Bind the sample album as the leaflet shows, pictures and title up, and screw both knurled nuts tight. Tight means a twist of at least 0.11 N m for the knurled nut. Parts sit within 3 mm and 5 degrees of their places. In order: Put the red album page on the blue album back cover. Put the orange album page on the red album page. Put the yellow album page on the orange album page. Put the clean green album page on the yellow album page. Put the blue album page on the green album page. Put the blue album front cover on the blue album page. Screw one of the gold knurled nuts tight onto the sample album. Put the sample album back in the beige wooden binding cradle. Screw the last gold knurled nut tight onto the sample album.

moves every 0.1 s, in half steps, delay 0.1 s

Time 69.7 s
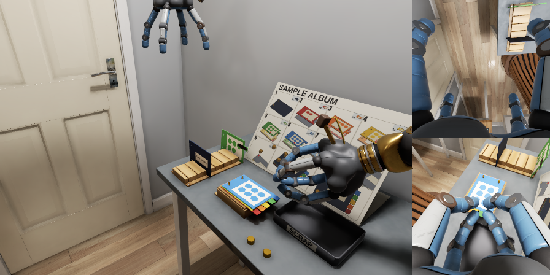C527 R545593382428556541569555547012t500483677i516500676m500515676r483500675e587527252 L472526482500600500597500477195t500610679i610500679m500390679r390500679e377470440

R466486521529490480500r496500503e495508503
R464490522529490480500
R462492522527490480500
R462492524527490480500
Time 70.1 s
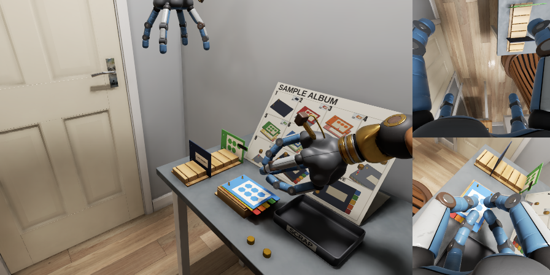C527 R538591387432557547571535561021t500479679i520500679m500520679r480500678e586528251 L472526482500600500597500477195t500610679i610500679m500390679r390500679e377470440

R464494524529490480500
R464494524529490480500i501500500
R464494524527492480500e491512510
R464494522527492480500e493508511
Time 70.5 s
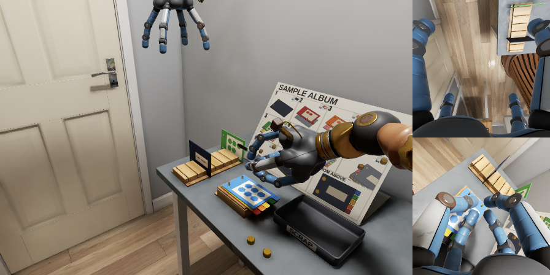C527 R529590394438556555569506572022t500479679i521500679m500520679r480500678e583532253 L472526482500600500597500477195t500610679i610500679m500390679r390500679e377471440

R464494522527490480500
R462496522527490480500
R462496524529492480500
R464498524529492480500
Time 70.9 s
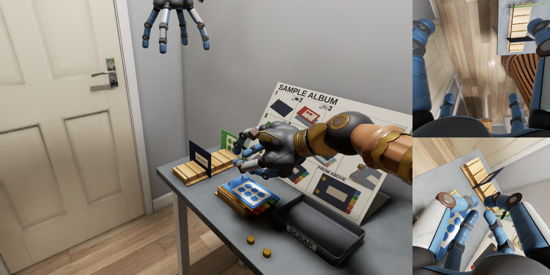C527 R521589400442553562562479576022t500479679i521500679m500520679r480500678e581535255 L472526482500600500597500477195t500610679i610500679m500390679r390500679e377470440

R466500525527492480500e485514519
R465502527528490478500
R467508529528490478500
R467514529529492480500
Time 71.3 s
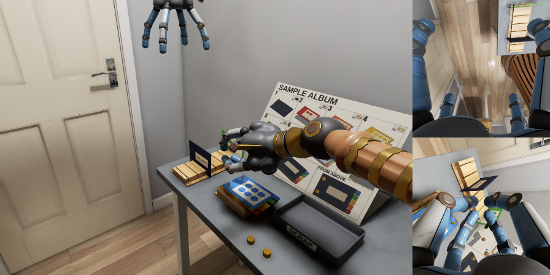C527 R514590407445548568550454573022t500479679i521500679m500520679r480500678e577539259 L472526482500600500597500477195t500610679i610500679m500390679r390500679e377470440

R468516530529492480500
R469516526525492481500e474522525
R482508514515496489500e486510517
hold
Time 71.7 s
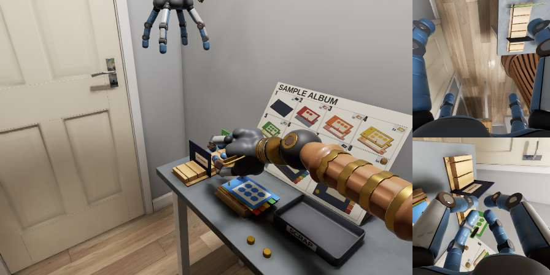C527 R508593413447543573539436566022t500479679i521500679m500520679r480500678e571544262 L472526482500600500597500477195t500610679i610500679m500390679r390500679e377470440

R500498498
hold
R498502500
R489520512502500500500
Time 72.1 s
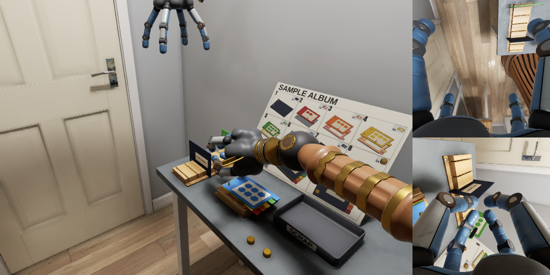C527 R508593413447542573540436566022t500479679i521500679m500520679r480500678e571544262 L472526482500600500597500477195t500610679i610500679m500390679r390500679e377470440

R480538524
R477538528
R480528524
R482518523e484502533
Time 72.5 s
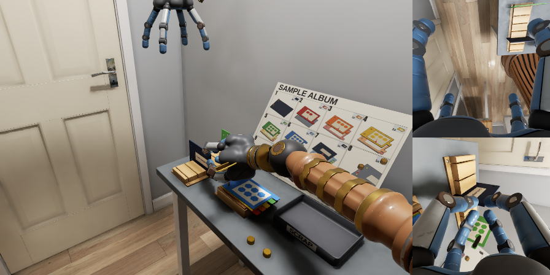C527 R503601420446542573540436566022t500479679i521500679m500520679r480500678e564548269 L472526482500600500597500477195t500610679i610500679m500390679r390500679e377470440

R483512519
R491504510
hold
hold
